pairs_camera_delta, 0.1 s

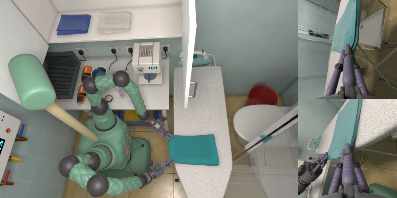R 151 411 1348, 84 -39 36, 46 88 -12, 9. L 148 263 1423, 77 63 -12, -54 74 41, 10. Camera 2297, -12 -43 -89

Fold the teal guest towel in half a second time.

R: position x=-5 y=-4 z=-10 rotation rx=+0.0 ry=-0.5 rz=+0.2 grip=-9 | L: position x=-4 y=-4 z=-9 rotation rx=+0.0 ry=-1.0 rz=+0.5 grip=-10
